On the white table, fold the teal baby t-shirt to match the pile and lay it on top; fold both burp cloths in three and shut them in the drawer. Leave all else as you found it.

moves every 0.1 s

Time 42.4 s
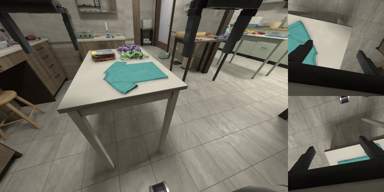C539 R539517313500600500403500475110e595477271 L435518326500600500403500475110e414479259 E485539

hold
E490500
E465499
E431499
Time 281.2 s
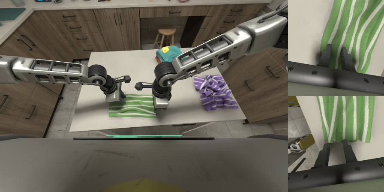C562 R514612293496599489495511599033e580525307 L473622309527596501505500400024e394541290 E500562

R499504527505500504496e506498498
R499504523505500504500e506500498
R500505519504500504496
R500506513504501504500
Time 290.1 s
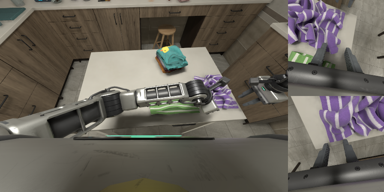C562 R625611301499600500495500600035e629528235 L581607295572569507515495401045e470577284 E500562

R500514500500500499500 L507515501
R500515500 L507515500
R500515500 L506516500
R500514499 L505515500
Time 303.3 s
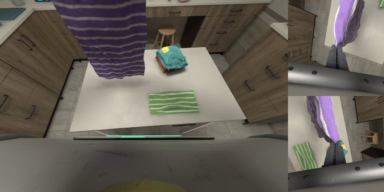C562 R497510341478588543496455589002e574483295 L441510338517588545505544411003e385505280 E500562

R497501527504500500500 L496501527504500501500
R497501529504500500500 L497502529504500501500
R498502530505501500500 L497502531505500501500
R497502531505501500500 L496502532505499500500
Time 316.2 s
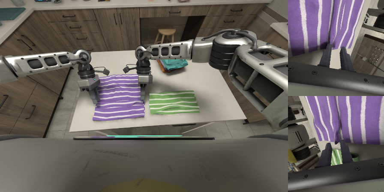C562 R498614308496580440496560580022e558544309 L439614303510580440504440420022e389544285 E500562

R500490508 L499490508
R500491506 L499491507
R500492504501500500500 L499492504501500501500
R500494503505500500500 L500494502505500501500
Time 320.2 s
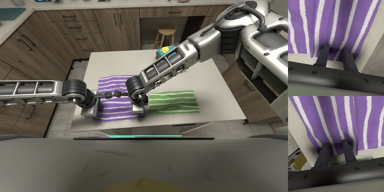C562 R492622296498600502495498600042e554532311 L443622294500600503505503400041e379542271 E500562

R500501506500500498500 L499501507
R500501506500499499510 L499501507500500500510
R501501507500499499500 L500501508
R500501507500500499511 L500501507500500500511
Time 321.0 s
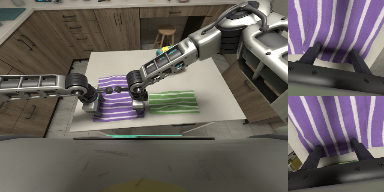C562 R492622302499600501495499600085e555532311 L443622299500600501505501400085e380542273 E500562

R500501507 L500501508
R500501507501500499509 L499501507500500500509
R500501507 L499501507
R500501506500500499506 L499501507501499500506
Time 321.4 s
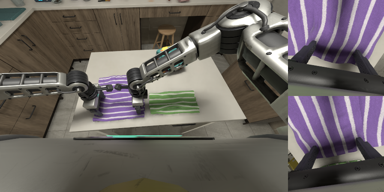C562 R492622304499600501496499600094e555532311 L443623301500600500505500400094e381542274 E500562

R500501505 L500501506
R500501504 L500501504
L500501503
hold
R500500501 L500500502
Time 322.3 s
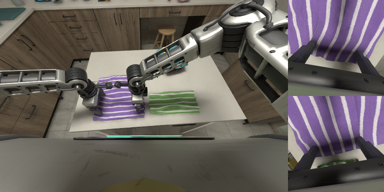C562 R492620306499600501496499600100e556530311 L443620303501600501505501400100e381541274 E500562

R500485502 L500485502
R500482503 L500482503
R500482503 L500481503
R500489501 L500488501
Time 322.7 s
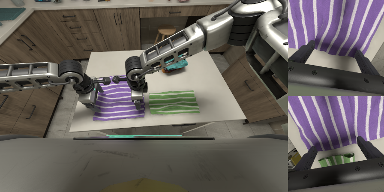C562 R492612307499600501496499600100e557526311 L443612304501600501505501400100e380538273 E500562

R500497500
L500500500
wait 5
R500501499
hold
hold
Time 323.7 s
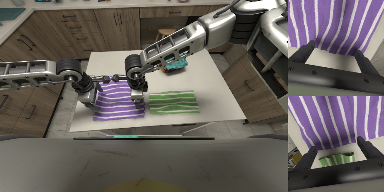C562 R492612307499600501496499600100e557525311 L443612304500600501505501400100e380538273 E500562

hold
R500502512500499499491 L497501511499500500491
R500504524500499499482 L494503523499500500482
R499504528 L493504527
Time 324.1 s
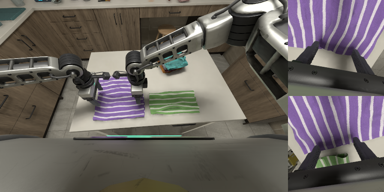C562 R492613313499600500495500600082e557526311 L441613310500600500505500400082e381538275 E500562

R499503527501500499491 L493504526500500500490
R499503527 L493503525
R500504527500500500491 L492504525500500501491
R500504528 L493504525e507498511
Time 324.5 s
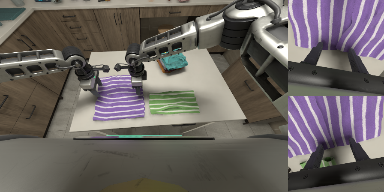C562 R492614324500600500495500600064e556529311 L439614320500600500505500400063e383539279 E500562

R499504528500500500490 L493504526500500500491
R499504527 L493504525
R499504527500500500491 L493504525501500500491
R499504527 L493503525
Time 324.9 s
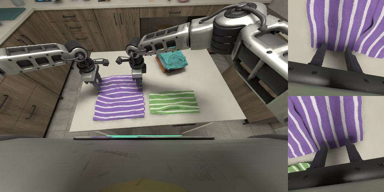C562 R491616338500600500495500600045e553532311 L435616333500600500505500400045e387539283 E500562

R499504527501500500491 L493503525500500500491
R499503527 L493504526
R499503525 L494504524
R500502516500500500500 L496502514
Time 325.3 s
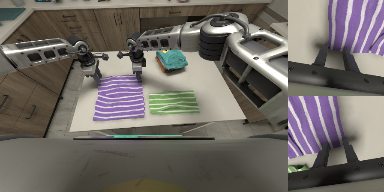C562 R491618349500600500495500600036e547536310 L432618344500600500505500400036e391540288 E500562

hold
L500500500
hold
hold
hold
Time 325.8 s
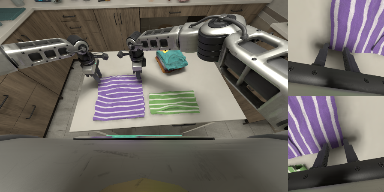C562 R491618349500600500495500600036e546537310 L432618344500600500505500400036e392541288 E500562

hold
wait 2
R501504500 L500504499
R501508499 L500508498
R500509499 L500509497
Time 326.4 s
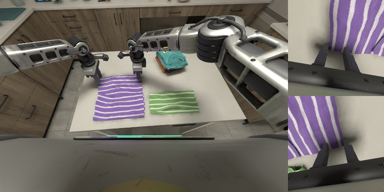C562 R491619349500600500495500600036e546538310 L432619344500600500505500400036e392541288 E500562

R500508499 L500508498
R500507499 L500507498
R500506500 L500506499
R500504500 L500504499
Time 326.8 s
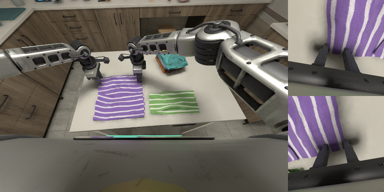C562 R491622349500600500495500600036e545540309 L432623343500600500505500400036e392543288 E500562

hold
hold
R500501500500500500495 L500502500500500500495
hold
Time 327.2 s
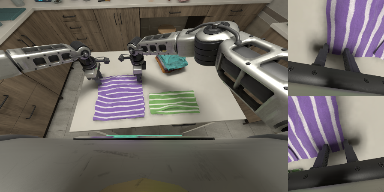C562 R491623349500600500495500600035e545540309 L432623343500600500505500400036e392543288 E500562

L500501499
hold
R500501500500500500495 L500502499500500500495
R501501499
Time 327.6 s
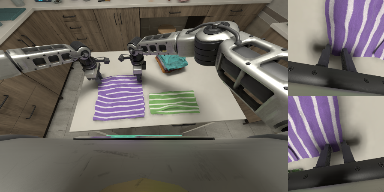C562 R491623349500600500495500600026e545540309 L432623342500600501505501400026e392543288 E500562

R501501498500500500496 L500502498499500500496
R500501498 L500502497
R500501498500500500495 L500502497500500500495
R500501496 L500502496
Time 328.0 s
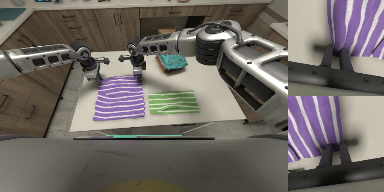C562 R491623348500600501495499600018e546539310 L432623342500600501505501400017e391543288 E500562

R500501496500500500496 L500502496500500500496
R500501497 L500502495
R500501497500500500496 L500502496499500500496
R500501496 L500502496
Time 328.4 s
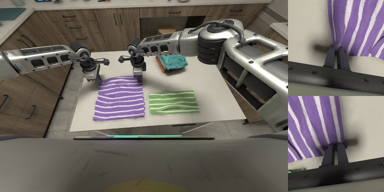C562 R492623346500600501495499600009e547539310 L433623340500600500505500400008e391543287 E500562

R500501497499500500497 L500502496500500500497
R500501497 L499502496
R500501498500500500505 L499502497500500500505
hold
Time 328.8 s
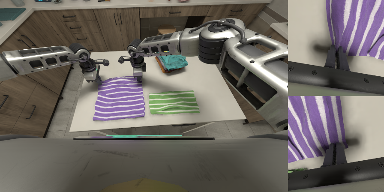C562 R491623345500600500495500600005e547539310 L432623339500600501505501400005e390543286 E500562

L500502499499500500497
R500501500500500500495
R500501499 L500502499
hold
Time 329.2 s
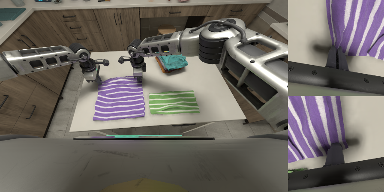C562 R492623345500600501495499600000e548539310 L433623339500600500505500400002e390543286 E500562

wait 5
R500501503
R500501505
R500501506
R500500505
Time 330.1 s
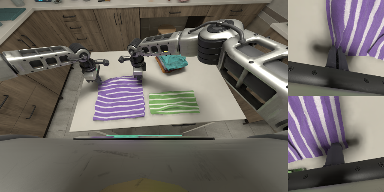C562 R492623346500600500495500600000e547539310 L433623339500600500505500400002e390543286 E500562

R500498503
R500495502
R500492502
R500493501500500500514
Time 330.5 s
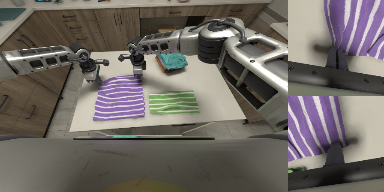C562 R492621347500600500495500600000e547538310 L433623339500600500505500400002e390542286 E500562

R499496500
R499498500500500500514
R498499499
R498500498499500500514
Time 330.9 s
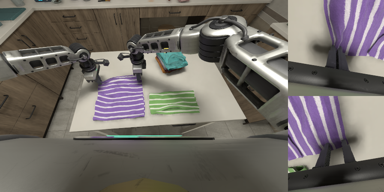C562 R491620347500600500495500600028e547537310 L433623339500600500505500400002e390543286 E500562

hold
hold
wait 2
R500502500
R500504500
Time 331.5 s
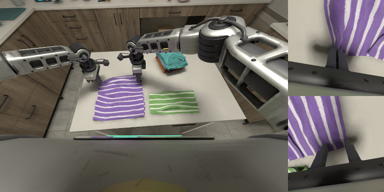C562 R491620347500600500495500600042e546538310 L433623339500600500505500400002e390543286 E500562

R500506500
R499507500
R499506500
R500504500
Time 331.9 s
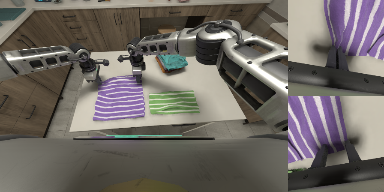C562 R491622346500600499495501600042e546539309 L433623339500600500505500400002e390543286 E500562

R500502500
hold
R500501500500500500495
hold
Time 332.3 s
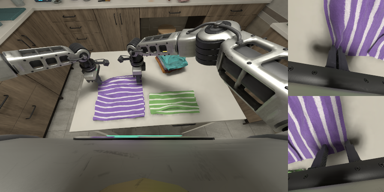C562 R491623346500600500495500600037e546540309 L432623339500600500505500400002e390543286 E500562

hold
hold
R500501499500500500495
R500501498
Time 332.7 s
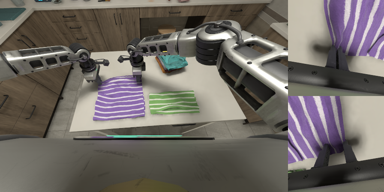C562 R491623346500600500495500600032e546539309 L433623339500600500505500400002e390543286 E500562

R501501498500500500496
R501501497
R500501497500500500495
R500501497
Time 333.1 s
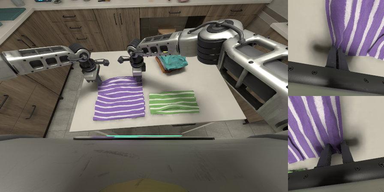C562 R491623345500600500495500600023e547539310 L432623339500600500505500400002e390543286 E500562

R500501496499500500495
R500501496
R500501497500500500495
R501501497
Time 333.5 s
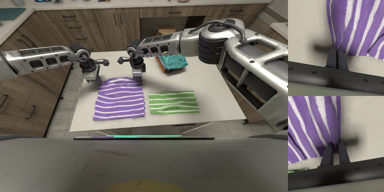C562 R491623344500600500495500600013e547539310 L433623339500600500505500400002e390543286 E500562

R501501496500500500496
R500501497
R500501497500500500497
R500501497
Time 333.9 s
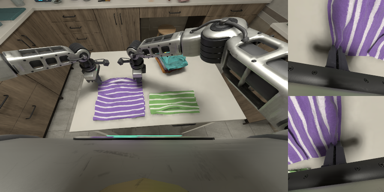C562 R491623342500600500495500600003e548538310 L433623339500600500505500400002e390543286 E500562

R500501499500500500504
hold
R500501500499500500495
R500501499
R500501499500500500500
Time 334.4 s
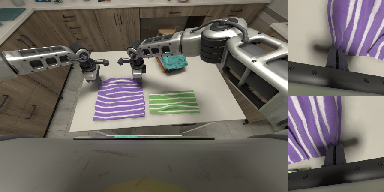C562 R491623342500600499495501600003e548538310 L433623339500600500505500400002e390543286 E500562

hold
hold
hold
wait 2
R500495499501500500500e500492502 L500496498501500500500
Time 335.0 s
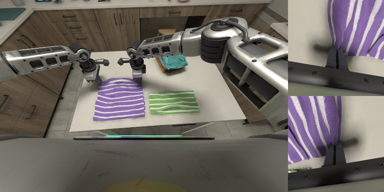C562 R491623342500600500495500600003e549538310 L433623339500600500505500400002e390542286 E500562

R500490498503500500500 L500490497502500500500
R500486498504500500500 L500486497503500500500
R501486497503500500500 L501486497503500500500
R501487496503500500500 L501487496503500500500
